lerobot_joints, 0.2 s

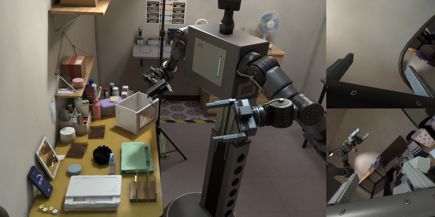R joints -9 36 -13 142 -40 2 -101, 318 -79 449, 30 95 3, 80 -23 -56, 95. L joints -16 60 55 140 -56 2 -58, 436 399 616, 85 -49 -19, 37 82 -44, 110. Torso joints 934. Base. Camera 993 959 1091, -48 -73 -49, -85 52 5
{"right_j1.pos": -9.0, "right_j2.pos": 36.1, "right_j3.pos": -12.7, "right_j4.pos": 141.9, "right_j5.pos": -40.0, "right_j6.pos": 2.1, "right_j7.pos": -101.5, "right_grip.pos": 86, "left_j1.pos": -15.6, "left_j2.pos": 59.6, "left_j3.pos": 55.2, "left_j4.pos": 139.9, "left_j5.pos": -56.3, "left_j6.pos": 1.9, "left_j7.pos": -58.3, "left_grip.pos": 100, "t1.pos": 934.0, "forward.pos": 0.0, "left.pos": 0.0, "turn_left.pos": 0.0}

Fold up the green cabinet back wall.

{"right_j1.pos": -16.1, "right_j2.pos": 33.3, "right_j3.pos": -11.6, "right_j4.pos": 141.6, "right_j5.pos": -36.0, "right_j6.pos": -0.8, "right_j7.pos": -100.7, "right_grip.pos": 79, "left_j1.pos": -14.9, "left_j2.pos": 60.4, "left_j3.pos": 49.3, "left_j4.pos": 139.3, "left_j5.pos": -54.3, "left_j6.pos": 1.3, "left_j7.pos": -50.5, "left_grip.pos": 100, "t1.pos": 934.1, "forward.pos": 0.0, "left.pos": 0.0, "turn_left.pos": 0.0}
